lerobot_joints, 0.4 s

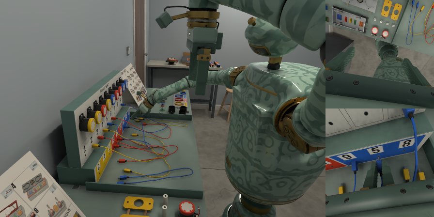R joints 67 68 -84 80 63 -31 45, 597 -503 64, 71 -6 -71, -7 -100 1, 12. L joints 159 43 -112 101 -91 133 -173, 348 220 491, 0 0 -100, 0 -100 0, 110. Torso joints 360. Base. Camera 431 711 620, -1 -93 -38, -100 0 4
{"right_j1.pos": 67.4, "right_j2.pos": 67.9, "right_j3.pos": -84.3, "right_j4.pos": 79.6, "right_j5.pos": 63.0, "right_j6.pos": -30.9, "right_j7.pos": 44.6, "right_grip.pos": 11, "left_j1.pos": 158.8, "left_j2.pos": 43.1, "left_j3.pos": -111.8, "left_j4.pos": 101.4, "left_j5.pos": -90.9, "left_j6.pos": 132.7, "left_j7.pos": -172.6, "left_grip.pos": 100, "t1.pos": 359.8, "forward.pos": 0.0, "left.pos": 0.0, "turn_left.pos": 0.0}

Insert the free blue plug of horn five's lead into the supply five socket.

{"right_j1.pos": 67.4, "right_j2.pos": 67.9, "right_j3.pos": -84.2, "right_j4.pos": 79.8, "right_j5.pos": 62.7, "right_j6.pos": -31.0, "right_j7.pos": 44.9, "right_grip.pos": 0, "left_j1.pos": 158.8, "left_j2.pos": 43.1, "left_j3.pos": -111.8, "left_j4.pos": 101.4, "left_j5.pos": -90.9, "left_j6.pos": 132.7, "left_j7.pos": -172.6, "left_grip.pos": 100, "t1.pos": 359.8, "forward.pos": 0.2, "left.pos": 0.0, "turn_left.pos": 0.0}
